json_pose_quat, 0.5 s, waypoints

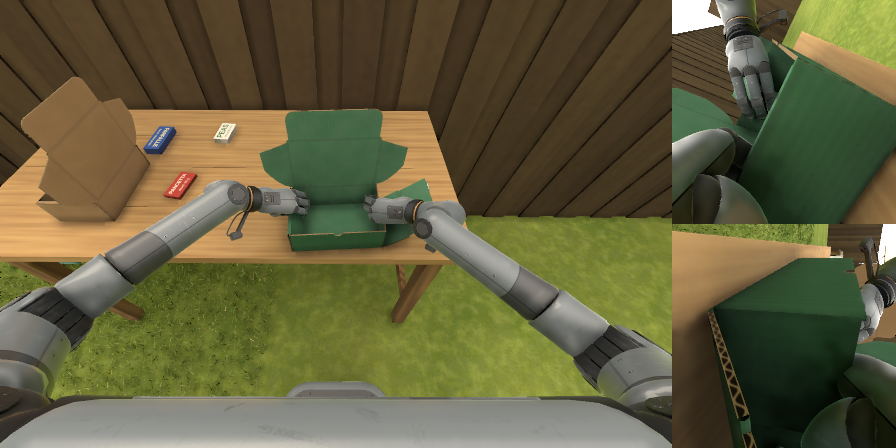R 615 -119 40, 79 10 -61, -10 99 5, 0, tips 17 40 123, 24 55 124, 6 56 124, -13 57 120. L 605 122 34, 46 -19 -87, -2 97 -23, 20, tips 18 -32 122, 25 -68 125, 6 -68 124, -14 -67 121. Base. Head 0 54. Camera 121 1 644, 59 0 -81, 0 -100 0
{"right": {"position": [0.615, -0.119, 0.040], "rotation": [0.442, -0.033, 0.896, 0.042], "gripper": 0.000, "thumb": [0.017, 0.040, 0.123], "index": [0.024, 0.055, 0.124], "middle": [0.006, 0.056, 0.124], "ring": [-0.013, 0.057, 0.120]}, "left": {"position": [0.605, 0.122, 0.034], "rotation": [0.233, -0.039, 0.966, -0.109], "gripper": 0.020, "thumb": [0.018, -0.032, 0.122], "index": [0.025, -0.068, 0.125], "middle": [0.006, -0.068, 0.124], "ring": [-0.014, -0.067, 0.121]}, "base": [0.000, 0.000, 0.000], "head": [0.002, 0.947]}

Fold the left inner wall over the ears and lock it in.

{"right": {"position": [0.615, -0.121, 0.032], "rotation": [0.447, -0.037, 0.893, 0.044], "thumb": [0.018, 0.048, 0.120], "index": [0.023, 0.047, 0.121], "middle": [0.006, 0.055, 0.123], "ring": [-0.014, 0.058, 0.120]}, "left": {"position": [0.605, 0.123, 0.040], "rotation": [0.367, -0.021, 0.930, -0.025], "gripper": 0.006, "thumb": [0.018, -0.040, 0.120], "index": [0.024, -0.059, 0.122], "middle": [0.006, -0.065, 0.123], "ring": [-0.014, -0.064, 0.120]}, "head": [-0.001, 0.946]}
